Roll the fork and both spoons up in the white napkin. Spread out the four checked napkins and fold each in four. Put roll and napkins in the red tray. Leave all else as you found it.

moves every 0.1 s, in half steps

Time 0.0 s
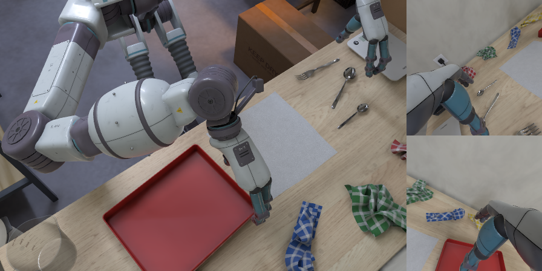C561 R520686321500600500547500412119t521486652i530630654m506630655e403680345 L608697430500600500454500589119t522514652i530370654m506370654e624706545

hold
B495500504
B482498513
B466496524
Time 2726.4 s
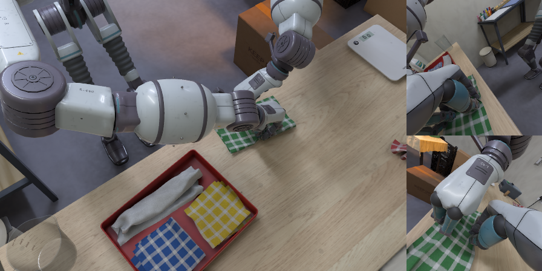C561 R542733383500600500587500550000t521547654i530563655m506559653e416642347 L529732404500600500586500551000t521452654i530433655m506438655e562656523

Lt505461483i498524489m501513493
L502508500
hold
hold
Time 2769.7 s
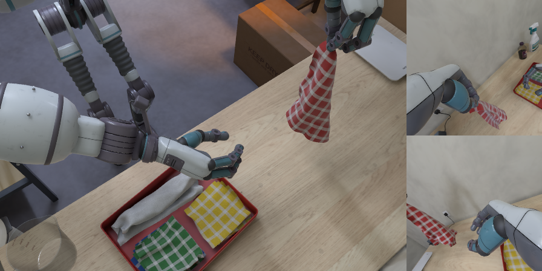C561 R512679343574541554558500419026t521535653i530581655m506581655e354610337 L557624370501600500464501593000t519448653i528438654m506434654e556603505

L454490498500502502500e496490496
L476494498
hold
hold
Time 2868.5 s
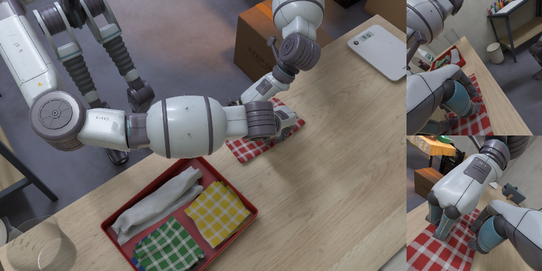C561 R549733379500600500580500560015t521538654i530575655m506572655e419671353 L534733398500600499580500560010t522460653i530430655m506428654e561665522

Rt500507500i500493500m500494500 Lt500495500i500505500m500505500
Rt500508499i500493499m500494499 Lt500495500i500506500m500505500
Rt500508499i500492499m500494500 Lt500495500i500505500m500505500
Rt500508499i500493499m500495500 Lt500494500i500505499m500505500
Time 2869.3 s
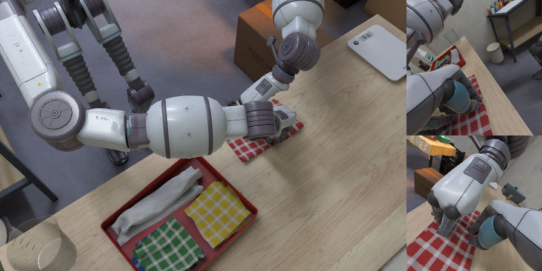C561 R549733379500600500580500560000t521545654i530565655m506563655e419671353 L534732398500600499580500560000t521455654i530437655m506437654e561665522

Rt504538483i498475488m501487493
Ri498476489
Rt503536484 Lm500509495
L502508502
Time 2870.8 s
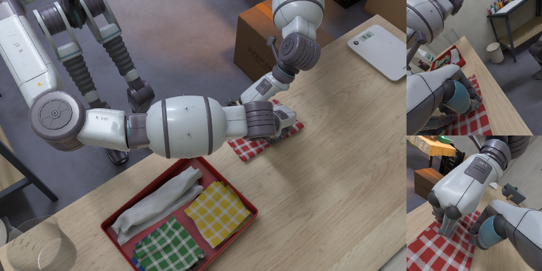C561 R549733379500600500580500560000t522547654i529565655m506561654e419671353 L534732398500600499580500560000t521455654i530437655m505439653e561665522

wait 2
R502508496
R500502496 L502502502
R500496498 L502496500
R500486498 L500488500
R500478498 L500480500t505463484
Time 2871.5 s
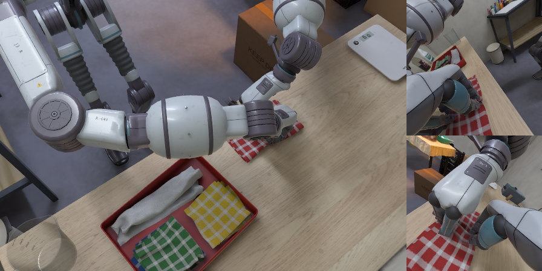C561 R549731379500600500580500560000t522547654i528565655m506561654e419671352 L534731398500600500580500560000t521455654i530437655m505440653e561664522

R498472500 L500474502502500500500
R496472502500500502500 L500474502
R498474500 L500476500
R500476498 L500478498
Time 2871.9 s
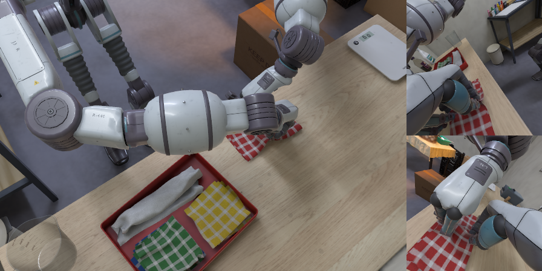C561 R549725379500600500580500560000t522547654i528565655m506561654e419668352 L534725398500600500580500560000t521455654i530437655m505440653e561663522

R500480498e500484498 L500482498
R500484500e500486498 L500486500
R500492500e500492498 L500492500
hold
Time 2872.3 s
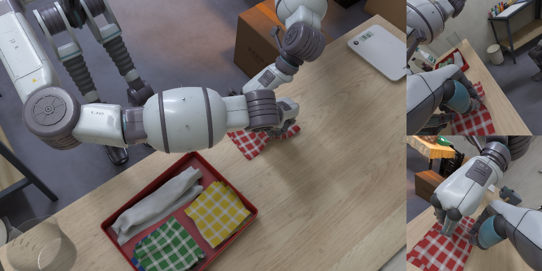C561 R548723379500600500580500560000t522547654i528565655m506561654e419665351 L534723398500600501580500560000t521454654i530437655m505440653e561662522

hold
hold
hold
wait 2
R500480500 L500480500
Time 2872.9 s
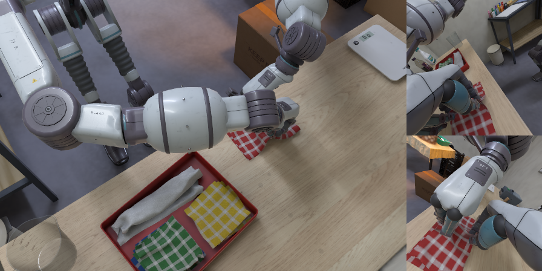C561 R549723379500600500580500560000t522547654i528565655m506561654e419665351 L534723398500600500580500560000t521454654i530437655m505440653e561662522

R500458500 L500458500e502482498
R498436500 L498436500e504470502
R496428500 L496430500
R498426498 L498426498
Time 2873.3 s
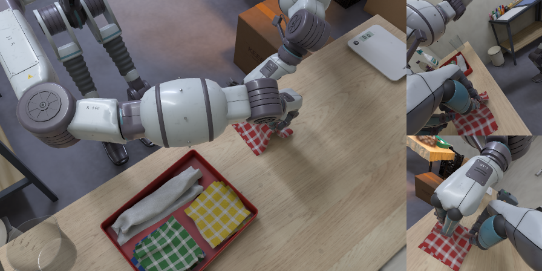C561 R548711379500600500580500560000t522547654i528565655m506561654e418660350 L534711398500600500580500560000t521454654i530437655m505440653e562657522

R498428496500498500500e500462496 L498428496500500502500
R498440498e498464496 L499440494
R498452496 L499454494
R497476494500500500500 L499474492
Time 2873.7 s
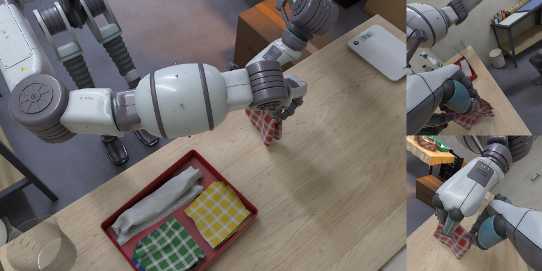C561 R548698379500600500580500560000t522547654i528565655m506561654e418653349 L534698397500600500580500560000t521454654i530437655m505440653e562653521

R499490488 L499488486
R500498476500498500500 L499498472500498500500
R502500462500496500500 L500500460500496500500
R501502450500494500500 L499502448500494500500
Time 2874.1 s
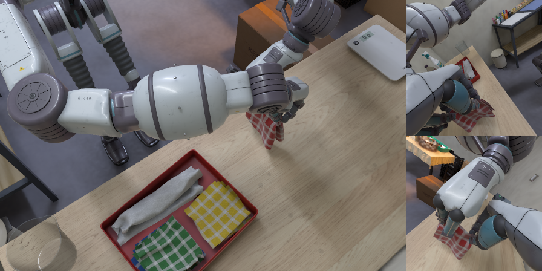C561 R548697374500600500579500562000t522547654i528565655m506561654e418652349 L533697392499600500579500561000t521454654i530437655m505441652e562653516

R501502442500494500500 L498502440500494500500e499500444
R500500436500492500500 L496500431500492498500e498498438
R500502432500492500500 L495500427498492498500e496498435
R497502429500494500500 L491502427498492500500e494500433
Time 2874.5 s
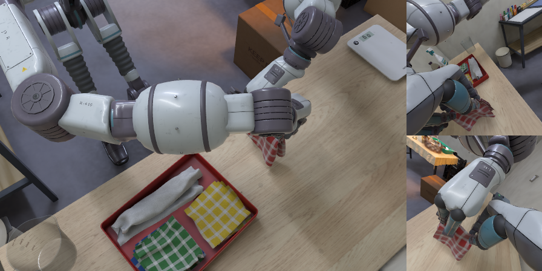C561 R548697361501600500575499566000t522547654i528565655m506561654e420653350 L532697378500600501576500565000t521454654i530437655m505440652e562654503

R495502429500494500500 L489502429498494500500e494498439
R490502433 L484502432498494500500
R486502440498496502500 L480502438
R479500448e494492497 L475502445
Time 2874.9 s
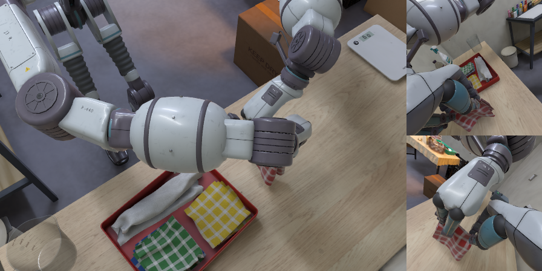C561 R545697347500600500573500568000t522547654i528565655m506561654e421653351 L529697364499600500573500568000t521454654i530437655m505440653e560654490

R472502455e481494490 L470502455500498498500
R466506459e473498483 L466506461
R462512460e470504481 L459512462
R459516462 L458516460498500500500
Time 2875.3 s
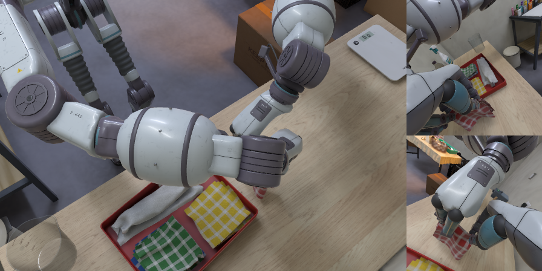C561 R539699338500600500573500569000t522547654i528565655m506561654e417653348 L522699355500600501573499568000t521454654i530437655m505440653e557654480

R458516460 L458518460
R459520462502500498500 L457520462500500498500
R461522462504500496500 L461522464502500496500e484498456
R461526462507500493500 L461524464505500492500e482492452
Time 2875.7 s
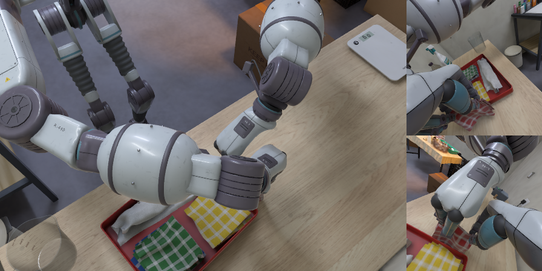C561 R530703330501600501573498569000t522547654i528565655m506561654e409657344 L514703347501600502573498569000t521454654i530437655m505440653e554655471

R461526462509500491500 L459526462507500491500e479494448
R460534460509500493500 L457534462509500491500e475500443
R460534458507500493500 L460534460507500493500e473500443
R463536464507500493500 L465534467507500493500
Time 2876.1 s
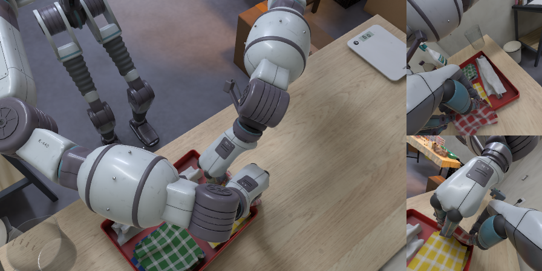C561 R522709322507600507572490568000t522547654i528565655m506561654e401663342 L505709339507599507573490568000t521454654i530437655m505440653e549655459

R472528473507500495500 L470528473505500494500
R485518485 L483514484502500496500
hold
L502500502
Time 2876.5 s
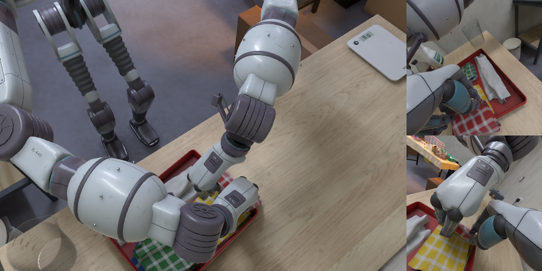C561 R518713318510599510572486568000t522547654i528565655m506561654e398666341 L501713335510599510572486568000t521454654i530437655m505440653e546655454

hold
R498500500
hold
L498500500
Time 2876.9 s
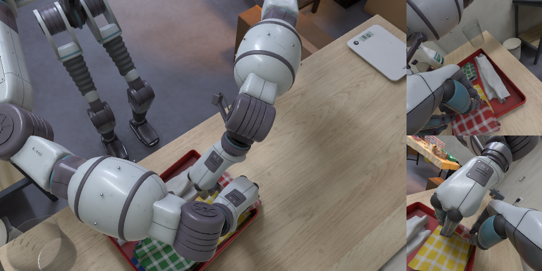C561 R518713318510599509572486568000t522547654i528565655m506561654e398666341 L502713335510599510572486568000t521454654i530437655m505440653e546655454

hold
hold
hold
hold
